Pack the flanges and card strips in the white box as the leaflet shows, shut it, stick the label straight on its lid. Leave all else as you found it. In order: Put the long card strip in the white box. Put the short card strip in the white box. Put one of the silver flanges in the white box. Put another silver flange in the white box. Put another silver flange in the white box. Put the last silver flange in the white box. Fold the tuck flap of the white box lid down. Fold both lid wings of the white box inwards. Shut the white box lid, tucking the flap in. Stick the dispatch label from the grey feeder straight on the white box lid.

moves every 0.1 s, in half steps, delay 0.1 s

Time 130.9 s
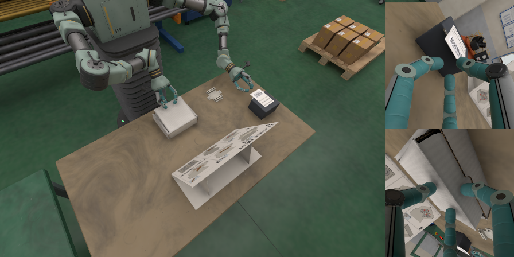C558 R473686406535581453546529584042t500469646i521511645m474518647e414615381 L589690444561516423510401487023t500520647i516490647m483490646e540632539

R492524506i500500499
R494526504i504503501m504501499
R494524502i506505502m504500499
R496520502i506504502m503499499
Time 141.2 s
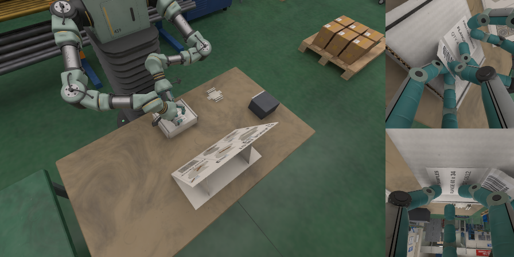C558 R488689389547583530481476595029t500478646i519512646m481511646e390636376 L476690403535566434543426448000t500508646i505498646m495497646e516654477

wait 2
Lt500487493i483510488m516509489
Lt500499500i499500500m501500500
Ri501499501 Lt500501500i501499500m499499500
Lt500502500i502499500m498499500
Lt500502499i502499499
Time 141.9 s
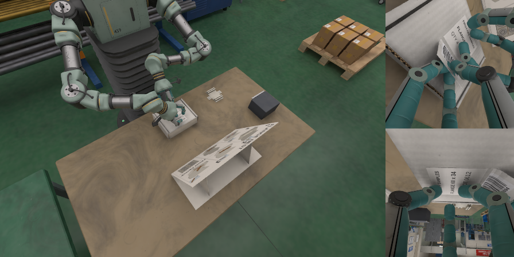C558 R488689389547583530481476595028t500478646i519511646m481511646e390636376 L476690403535566433543426448002t500510647i506496647m493495647e516654477

Rt500498501 Lm499500499
hold
Li502500500
L498496506t500499500
L496494510e502494496
Ri502499501 L490494516
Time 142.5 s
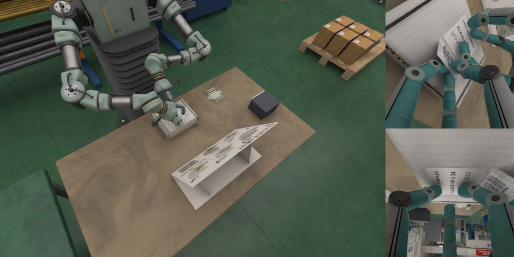C558 R488689389547583530481476595028t500478646i519511647m481511646e390636376 L476690403535566433543426448004t500511646i507496646m492495646e516654477

L482492526
L481488542
Rt500497501 L483484558m502502499
R496502504i504500500 L507482564i501499500m501501500
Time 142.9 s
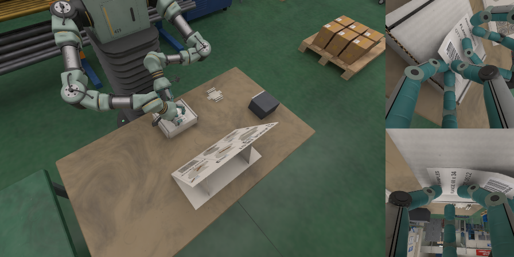C558 R488689389547583530481476595028t500478647i518510647m481511646e390636376 L473688410535566433543426448004t500510646i509496647m492495646e515656479

R494502506 L535484561m499500500
R490504512 L571482547t500501500
R486504518 L600482528
R480504526i502501501 L620482510m499499501
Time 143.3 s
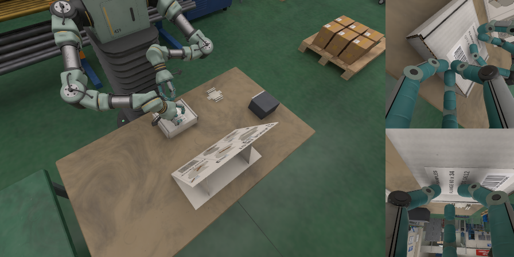C558 R487689390548583530481476595030t500476647i520510646m481511646e389636375 L483686418535566433543426448005t500511646i510495647m491495646e524652489

R476504530 L630482500
R475504532 L632482496
R475504532i502501501 L634482496
R475504532t500500501 L628482496
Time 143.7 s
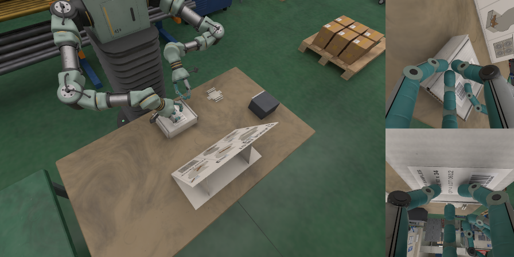C558 R484689394547583530481477595030t500476647i520510646m481511646e385636375 L504683418535566434543426448006t500511646i510495647m490494647e537638505

R476504530t500500501i502502501 L620484496
R478504526t500501500 L598486494t500509501i508495500m493496500
R484504520 L572490497t500517501i515491500m485492500
R488504512502500502500i501501501 L542492497t500524500i521488500m479488500
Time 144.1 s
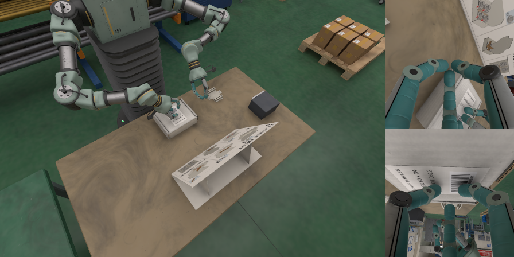C558 R481689399547583530481476595029t500478647i520512647m481511646e383637374 L526681417535566434542426448020t500519647i515491646m485491647e541630515

Rt500499500 Lt500519500i518490500m482490500
hold
Rt500499500
hold
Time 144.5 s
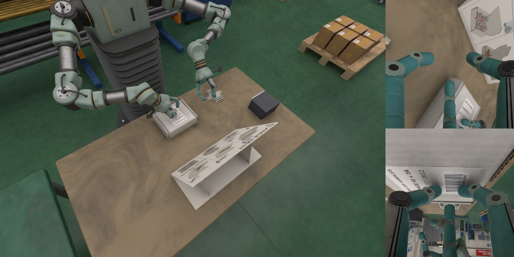C558 R480689400547583530481476595029t500478647i519511647m481511646e382637374 L529681417535566434543426448057t500537647i532482647m469482647e542629516

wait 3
Ri503501501 L496498500
hold
Rt500498500 L496498500
L496498500
Rt500498501
hold
hold
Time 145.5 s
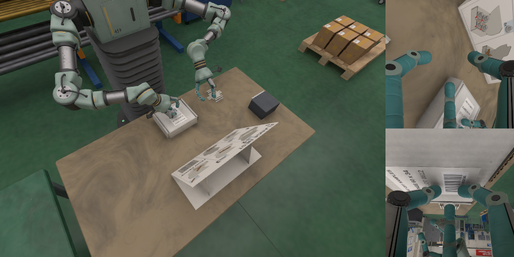C558 R480689400547583530481476595029t500478646i519511647m481511646e382637374 L528681417535566434543426448060t500538647i533481647m467481647e541630516

R496496502
R494488500i503501501
R488474496
R480460490t500501500i501500500
R460448481i499499499
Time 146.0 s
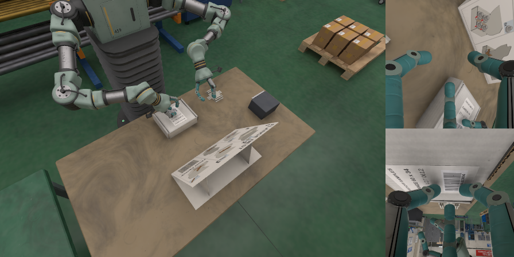C558 R479686399547583530481476595031t500476647i522512647m481511646e381635373 L528681417535566434543426448060t500538647i533481647m467481647e541630516

R440442469i498499499
R417440455
R403442448e408456485
R397442442e402452490
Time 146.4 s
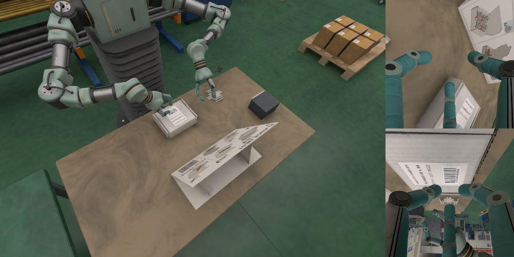C558 R469677393547583530481476595029t500477647i520511647m481511646e368628370 L528681417535566434543426448060t500538647i533481647m467481647e541630516

R395444442e402458498
R403446446e410466503
R413452453t500496500i503502500m496502500e422472507
R433462465t500488500i510506500m489506500e448474505
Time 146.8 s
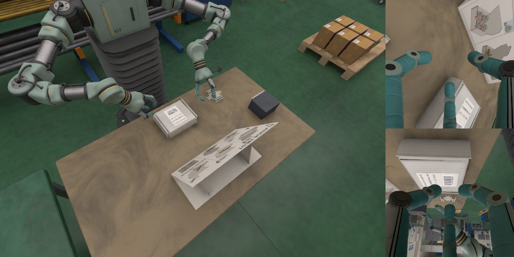C558 R449667382547583530481476595030t500477647i520512647m480511646e351620370 L528681417535566434543426448060t500538647i533481647m467481647e541629516

R456474477t500485500i513507500m487508500e464486505
R478486488i510506500e484494502
R492492496
hold
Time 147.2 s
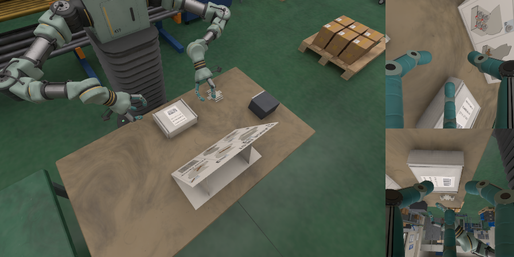C558 R443664379547583531481476595057t500463647i532518647m468518646e345618371 L528681417535566434542426448060t500538647i533481647m467481647e541630516

hold
hold
hold
hold
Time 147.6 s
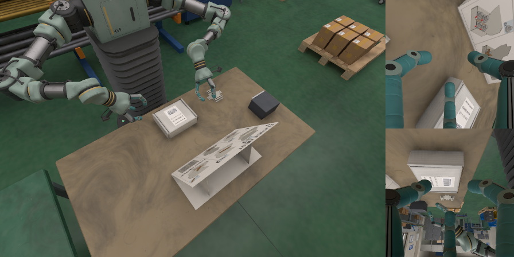C558 R443664378547583531481475595060t500462647i533519647m467519646e345618371 L528681417535566434543426448060t500538647i533481647m467481647e541630516

hold
hold
hold
hold
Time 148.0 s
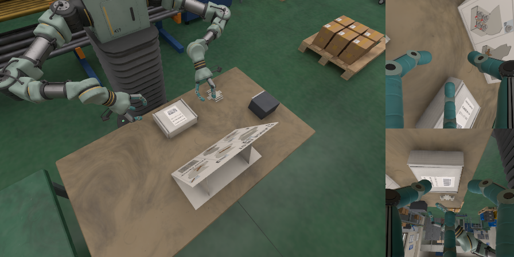C558 R443664378547583531481476595060t500462647i533519647m467519646e346618371 L528681417535566434543426448060t500538647i533481647m467481647e541630516

done
